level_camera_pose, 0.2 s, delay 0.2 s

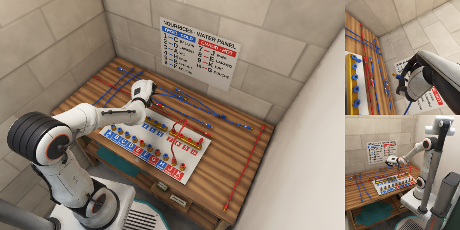R -115 872 766, 39 79 48, -27 -40 88, 1, tips 25 50 155, 26 81 157, 9 64 89, -15 62 79, -32 60 72. Base. Camera 1124, 0 80 59, 100 0 0
R471718441539579548473460588001t500500500i500500500m500500500r500500500l500500500 B500500500

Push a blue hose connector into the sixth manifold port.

R464727447552569549469462587000t503522488i504480487l501500500
